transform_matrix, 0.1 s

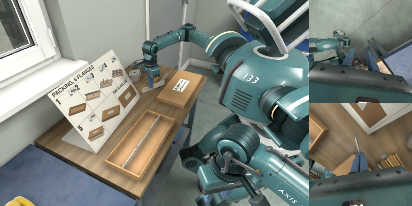R 352 -362 91, 0 1 -100, 39 -92 0, 2. L 310 298 180, 0 0 -100, 100 0 0, 36. Base. Camera 515 497 679, -16 -76 -63, -98 21 0
right matrix: 0.921 0.389 0.003 0.352 0.389 -0.921 0.006 -0.362 0.005 -0.005 -1.000 0.091; gripper: 0.002
left matrix: 0.002 1.000 -0.004 0.310 1.000 -0.002 -0.001 0.298 -0.001 -0.004 -1.000 0.180; gripper: 0.036
base: 0.000 0.000 0.000

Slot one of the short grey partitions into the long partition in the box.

right matrix: 0.971 0.241 -0.001 0.372 0.241 -0.971 0.006 -0.315 0.000 -0.007 -1.000 0.093; gripper: 0.000
left matrix: 0.002 1.000 -0.005 0.310 1.000 -0.002 -0.002 0.298 -0.002 -0.005 -1.000 0.180
